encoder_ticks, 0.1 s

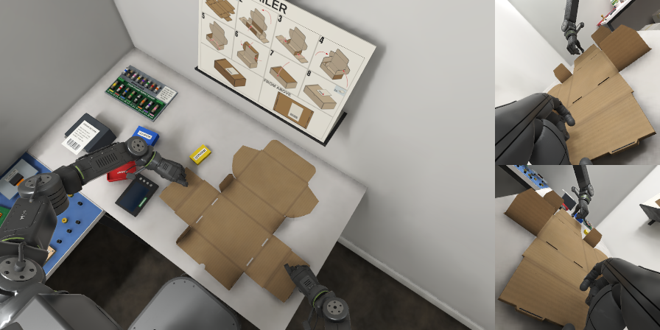R joints 39 51 -79 75 136 -35 -99, 454 -201 23, 7 24 -97, 27 93 25, 29, tips 12 9 92, 13 66 92, 5 36 62, -8 34 55, -17 33 50. L joints 28 48 -51 59 124 -59 -104, 463 292 24, 6 -25 -97, -23 94 -26, 28, tips 12 -10 92, 13 -66 92, 5 -37 62, -9 -34 56, -17 -33 50. Torso joints 832. Base. Camera 325 -120 1112, 29 23 -93, 61 -79 0
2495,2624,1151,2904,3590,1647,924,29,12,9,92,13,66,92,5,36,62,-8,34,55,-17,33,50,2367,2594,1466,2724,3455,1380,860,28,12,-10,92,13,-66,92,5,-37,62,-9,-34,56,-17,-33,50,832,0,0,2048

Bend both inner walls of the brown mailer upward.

2436,2632,1243,2927,3675,1603,842,14,14,15,90,13,66,92,5,36,63,-8,34,55,-18,33,50,2334,2597,1522,2744,3532,1338,820,13,14,-14,90,13,-66,91,5,-37,63,-9,-34,56,-17,-33,50,832,0,0,2048
